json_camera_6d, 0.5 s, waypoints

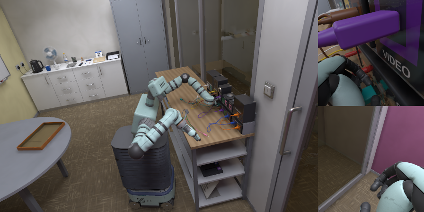R 229 188 1177, 60 58 55, 37 41 -83, 13, tips 14 21 90, 14 57 91, 5 37 62. L 538 -7 1868, 66 58 47, 14 52 -84, 8, tips 13 -24 91, 15 -52 92, 5 -38 53. Base. Camera 1013, -13 -86 -49
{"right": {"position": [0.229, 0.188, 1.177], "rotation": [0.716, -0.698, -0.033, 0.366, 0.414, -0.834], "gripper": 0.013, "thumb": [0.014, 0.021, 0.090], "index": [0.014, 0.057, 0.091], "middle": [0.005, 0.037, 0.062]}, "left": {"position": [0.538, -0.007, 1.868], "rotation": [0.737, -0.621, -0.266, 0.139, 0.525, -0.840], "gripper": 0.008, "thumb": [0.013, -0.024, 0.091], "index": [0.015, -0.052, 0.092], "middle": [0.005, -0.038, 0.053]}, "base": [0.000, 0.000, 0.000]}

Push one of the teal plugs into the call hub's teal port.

{"right": {"position": [0.231, 0.188, 1.177], "rotation": [0.715, -0.698, -0.035, 0.364, 0.415, -0.834], "gripper": 0.014, "thumb": [0.013, 0.021, 0.090], "index": [0.014, 0.058, 0.091], "middle": [0.005, 0.037, 0.062]}, "left": {"position": [0.526, -0.006, 1.864], "rotation": [0.742, -0.614, -0.269, 0.129, 0.525, -0.841], "gripper": 0.000, "thumb": [0.017, -0.047, 0.078], "index": [0.020, -0.029, 0.074], "middle": [0.005, -0.038, 0.053]}, "base": [0.000, 0.000, 0.000]}
